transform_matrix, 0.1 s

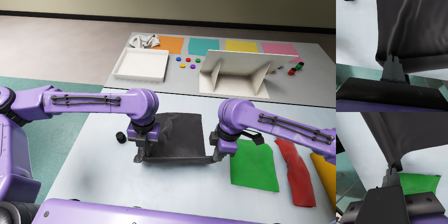R 322 -154 149, -25 0 -97, 97 -1 -25, 2. L 310 103 174, -24 0 -97, -1 -100 0, 3. Base. Head 6 54. Camera 123 7 683, 58 6 -81, 10 -100 0
right matrix: 0.011 0.969 -0.247 0.322 1.000 -0.010 0.004 -0.154 0.001 -0.247 -0.969 0.149; gripper: 0.002
left matrix: 0.970 -0.010 -0.245 0.310 -0.009 -1.000 0.004 0.103 -0.245 -0.002 -0.970 0.174; gripper: 0.003
base: 0.000 0.000 0.000
head: 0.100 0.950

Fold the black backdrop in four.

right matrix: 0.006 0.946 -0.323 0.290 1.000 -0.005 0.004 -0.153 0.002 -0.323 -0.946 0.135
left matrix: 0.947 -0.010 -0.322 0.278 -0.009 -1.000 0.005 0.103 -0.322 -0.002 -0.947 0.159; gripper: 0.001
